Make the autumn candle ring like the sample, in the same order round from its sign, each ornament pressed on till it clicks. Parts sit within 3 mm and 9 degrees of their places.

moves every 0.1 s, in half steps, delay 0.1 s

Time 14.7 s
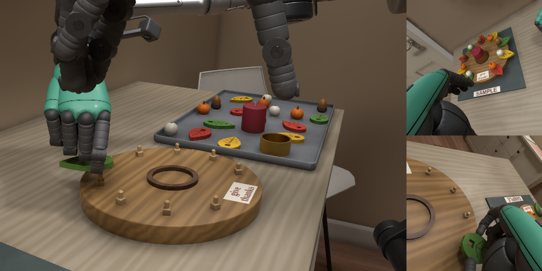C519 R472558381501600500529499404023t517520607i517572608m506545563r490543556l478541551e537503435 L502514315500600500600500492096t515512623i521394624m504394625r487393622l472396602e576496251

R499500503
hold
R500500500
R502502499
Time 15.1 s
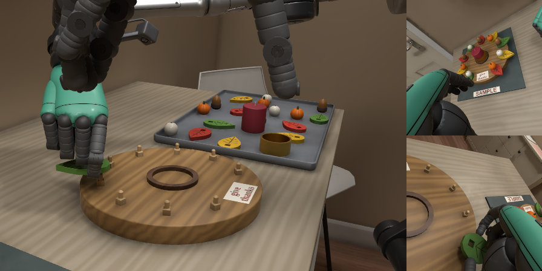C519 R472559381500600500529500404023t517520607i517572608m506545563r490543556l478541551e537503434 L502514315500600500600500492096t515512623i521394624m504394625r487393622l472396602e576496251

R502504499500498500500
R502504499499498498500
R502504499
R502508499
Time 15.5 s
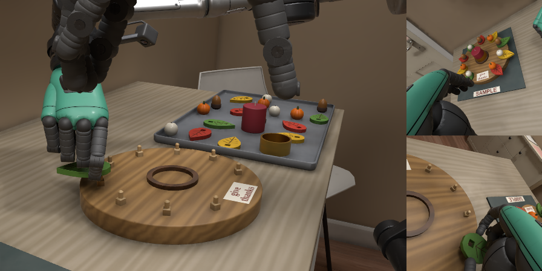C519 R472560381501600499530499405023t517520607i517572608m506545563r490543556l478541551e537503433 L502514315500600500600500492096t515512623i521394624m504394625r487393622l472396602e576496251

R502510499
R502510499
R500510500
R500512500
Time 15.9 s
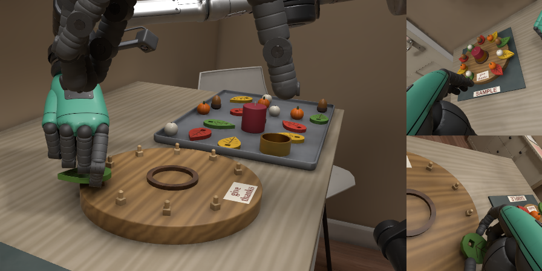C519 R472562381501600499530499405023t517520607i517572608m506545563r490543556l478541551e537504432 L502514315500600500600500492096t515512623i521394624m504394625r487393622l472396602e576496251

R500512500
hold
hold
R500500500
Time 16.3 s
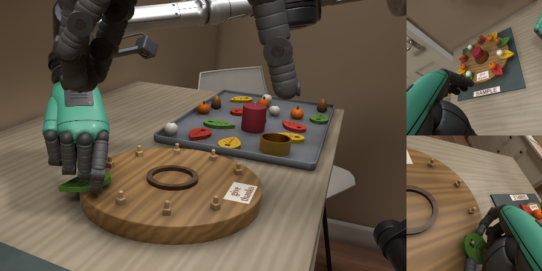C519 R472564381501600499530499405023t517520607i517572608m506545563r490543556l478541551e537505431 L502514315500600500600500492096t515512623i521394624m504394625r487393622l472396602e576496251

hold
hold
R503500501
R503502501
R501504502
